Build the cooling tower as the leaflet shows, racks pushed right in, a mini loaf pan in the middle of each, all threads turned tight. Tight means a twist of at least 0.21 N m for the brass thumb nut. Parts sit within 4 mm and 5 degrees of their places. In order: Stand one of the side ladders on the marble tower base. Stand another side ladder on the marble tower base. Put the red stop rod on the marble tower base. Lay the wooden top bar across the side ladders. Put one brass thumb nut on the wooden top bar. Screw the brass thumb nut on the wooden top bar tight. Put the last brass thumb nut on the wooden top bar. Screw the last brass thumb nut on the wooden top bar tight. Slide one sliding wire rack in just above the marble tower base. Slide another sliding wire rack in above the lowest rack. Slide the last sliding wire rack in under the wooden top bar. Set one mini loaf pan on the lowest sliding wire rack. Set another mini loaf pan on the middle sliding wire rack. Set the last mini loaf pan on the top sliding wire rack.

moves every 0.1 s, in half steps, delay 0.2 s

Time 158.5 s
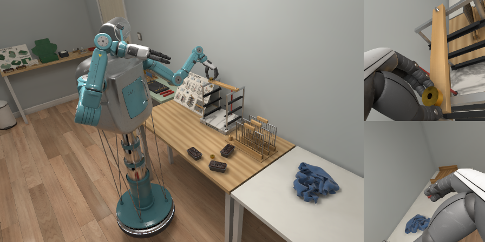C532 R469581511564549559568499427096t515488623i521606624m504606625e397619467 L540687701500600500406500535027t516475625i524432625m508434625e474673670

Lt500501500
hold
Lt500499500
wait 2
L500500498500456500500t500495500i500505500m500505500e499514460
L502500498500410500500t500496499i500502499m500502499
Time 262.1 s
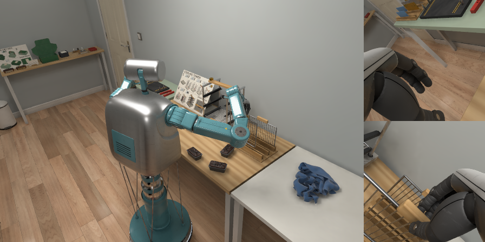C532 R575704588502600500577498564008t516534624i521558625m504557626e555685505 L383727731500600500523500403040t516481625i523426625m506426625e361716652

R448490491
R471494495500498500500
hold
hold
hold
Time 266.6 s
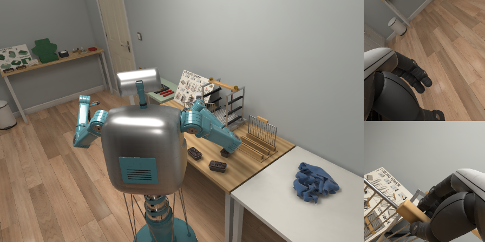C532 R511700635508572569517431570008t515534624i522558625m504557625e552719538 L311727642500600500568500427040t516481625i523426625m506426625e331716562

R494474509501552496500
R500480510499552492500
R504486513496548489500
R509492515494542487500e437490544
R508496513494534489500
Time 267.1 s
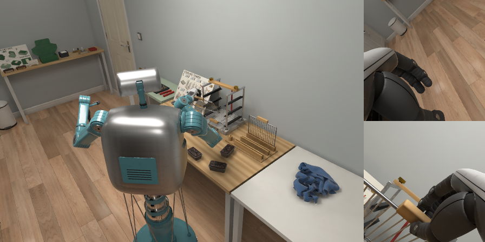C532 R511694637539569561542428556008t515534624i522558625m504558625e528724559 L311727642500600500568500427040t516481625i523426625m506426625e331716562

R503498508497520492500
hold
Rt501518494m500490495
hold
R500500500
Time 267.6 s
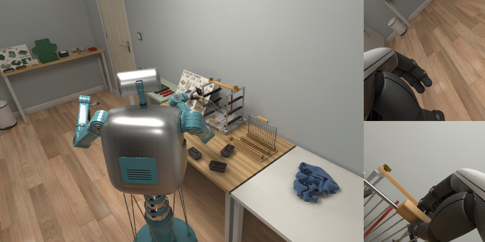C532 R513693639558568546549427547008t515534624i522558625m504558625e518722566 L311727642500600500568500427040t516481625i523426625m506426625e331716562

R502498502503500504500
R503498504503502506500
hold
R500498500502500502500
hold
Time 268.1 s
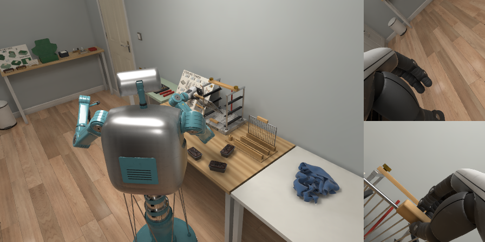C532 R513694640556569546551427546008t515534624i522558625m504557625e518722566 L311727642500600500568500427040t516481625i523426625m506426625e331716562

hold
R510506508502500498500
R517514517503500495500
R518520519503500495500
R513520514503500495500
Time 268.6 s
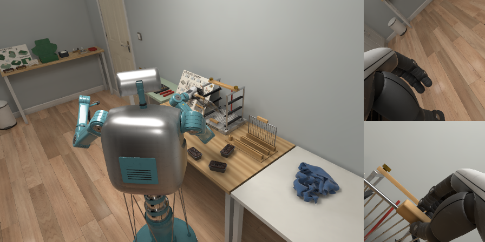C532 R514694640556568547551427545008t515534624i522558625m504557625e518722566 L311727642500600500568500427040t516481625i523426625m506426625e331716562

R503520506503500495500
R496522499505500495500
R488528488508500490500
R478536482512500488500
R471546475513500483500
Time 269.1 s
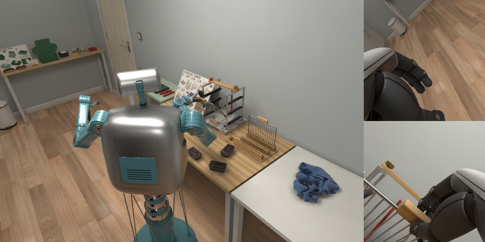C532 R516700643559564549548423542008t515534624i522558625m504557625e520724563 L311727642500600500568500427040t516481625i523426625m506426625e331716562

R469554473515500481500
R469558473517500481500e504522465
R471562477519500480500e503518471
R476566480516500479500
R481568483515500481500t502519493
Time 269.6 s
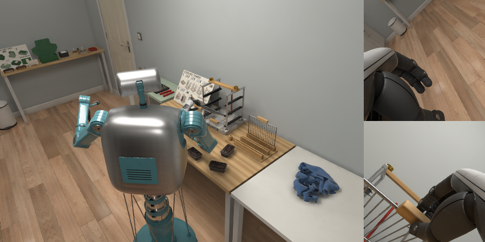C532 R509713637568546557534411531008t515533624i522557625m504557625e520730554 L311727642500600500568500427040t516481625i523426625m506426625e331716562

R486566488515500483500
R490562492513500483500
R493558493512500486500
R497548496510500490500t502520493i499492497
R498528498505500495500
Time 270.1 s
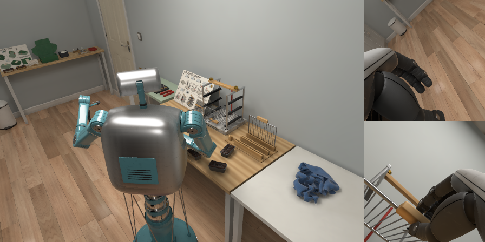C532 R505728633574527562519404519008t515532624i522556624m504556624e518734548 L311727642500600500568500427040t516481625i523426625m506426625e331716562

hold
hold
R500500500
R502502502
R514504508500500500500
R526506518502498498500
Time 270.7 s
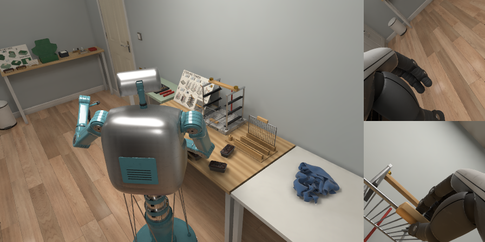C532 R505734633575520563514402514009t515532625i521556624m504555624e516735548 L311727642500600500568500427040t516481625i523426625m506426625e331716562

R533506524
R535506526502498498500
R541504533
R548502542t502521493m501493497
R555500547
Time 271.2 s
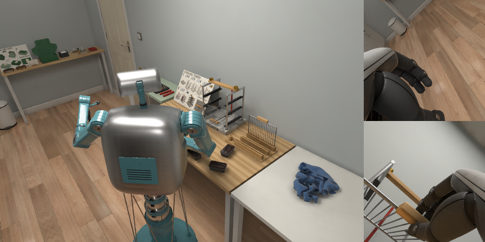C532 R511736638575518564512402513009t515532625i521555624m504555624e518734549 L311727642500600500568500427040t516481625i523426625m506426625e331716562

R555500547
R553500545
R553502545
R553502545t502522492
R551502544
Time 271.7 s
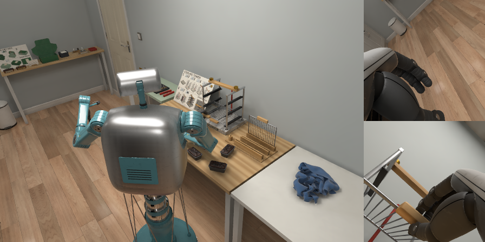C532 R525736649575517564512401513009t516532625i521556624m505555624e521730555 L311727642500600500568500427040t516481625i523426625m506426625e331716562

R541502535
R529502525
R522502518
R519502515
R512502510
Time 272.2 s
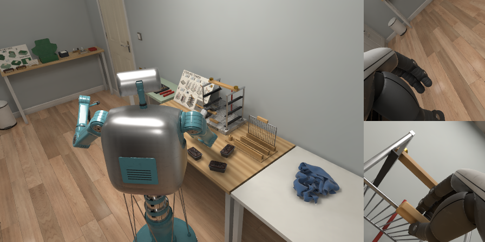C532 R536736659575517564512401513009t516532625i521556624m505556624e521725561 L311727642500600500568500427040t516481625i523426625m506426625e331716562

R505502505
hold
hold
R500502500500500500500t501517495i499494498m500495498
Rt500506498i500498499m500498499
Rt500499500i500501500m500501500
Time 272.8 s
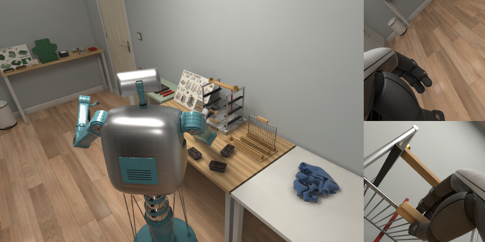C532 R539736661575517564512402513009t516532624i521556624m505556624e521724563 L311727642500600500568500427040t516481625i523426625m506426625e331716562

Rt500499500i500501500m500501500
Rt500498500i500502500m500502500
Rt500498500i500502500m500502500
Rt500495500i500506500m500507500
Rt500495499i500510500m500511500
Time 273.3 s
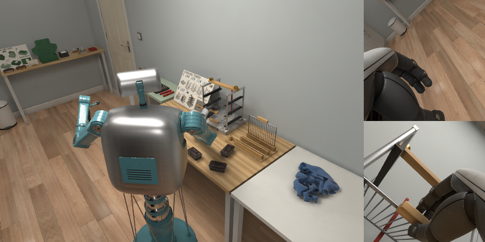C532 R539736661575517564512402513013t515530625i521558625m505558625e521724563 L311727642500600500568500427040t516481625i523426625m506426625e331716562

R500500500t500496500i500508501m500508501
hold
hold
Rt500501500
Rt500501500
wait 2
R483500485 L512476512500504500500
R464498468e511512480 L527450528502510500500
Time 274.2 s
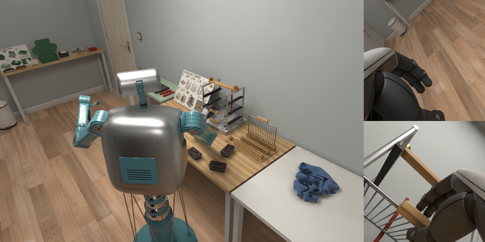C532 R539736661575517564512402513028t515525625i521569626m505568625e521724563 L311727642500600500568500427040t516481625i523426625m506426625e331716562

R451488456 L538428544502514500500
R447476453 L545420555502514500500
R449474454489496496500 L544416563502514502500
R456478457477490494500 L542416565502514502500
R463486454466482492500 L540416566502514500500
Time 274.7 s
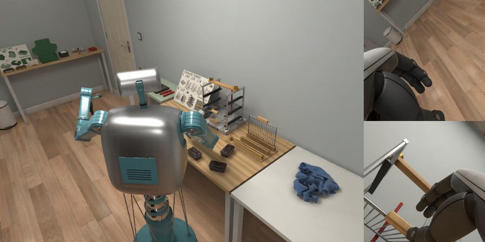C532 R529734653574518565512402513028t515525625i521569626m505568625e523727557 L318714651500600501562501421040t516481625i523426625m506426625e332709573

R470494445460476493500 L538414564502516500500
R476498435457474498500e576486437 L538410562502518502500
R483500430458474502500e575476442 L539408556502518502500
R490498437460478503500 L538402544502518502500
R495496452468482504500 L538402532502518502500
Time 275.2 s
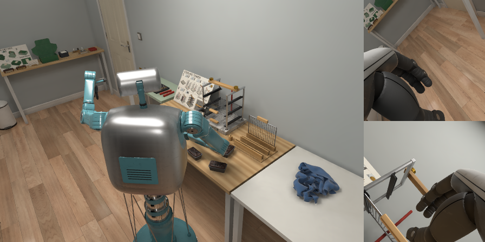C532 R520731641566533568504409540028t515525625i521569626m505568625e539728543 L328693666500600501551501414040t516481625i523426625m506426625e340691592

R499496474482490503500 L537418524502514502500
L532442519
R500500500498500500500 L518470511
hold
L500500500
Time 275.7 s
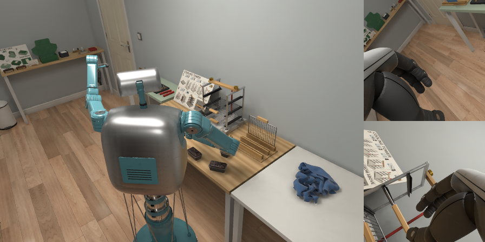C532 R518731628554553565498423564028t515525625i521569626m505568625e549722534 L339669676499600502538502408040t516481625i523426625m506426625e349671601

hold
L500500502500502500500
hold
L500500500 B500500498
B500498493
